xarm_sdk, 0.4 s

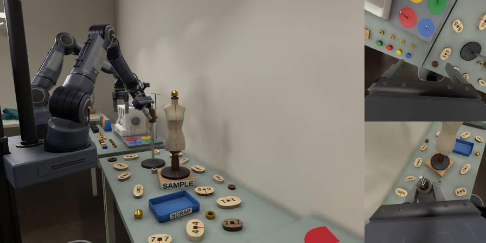R 484 -145 259, 10 -64 -76, -99 -15 0, 35. L 495 163 267, 0 0 -100, 0 -100 0, 110. Base. Camera -250 -1009 429, 73 66 -17, 67 -75 0
right.set_servo_cartesian([484.0, -144.9, 259.1, -180.0, -40.4, -81.6])
right.set_gripper_position(273)
left.set_servo_cartesian([494.8, 162.6, 266.5, 180.0, 0.1, 0.0])
left.set_gripper_position(850)
base.move(0.0, 0.0, 0.0)

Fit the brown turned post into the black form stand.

right.set_servo_cartesian([483.4, -145.2, 154.4, -180.0, -40.3, -81.5])
right.set_gripper_position(257)
left.set_servo_cartesian([494.8, 162.5, 266.6, 180.0, 0.0, 0.0])
base.move(0.1, 0.1, 0.0)
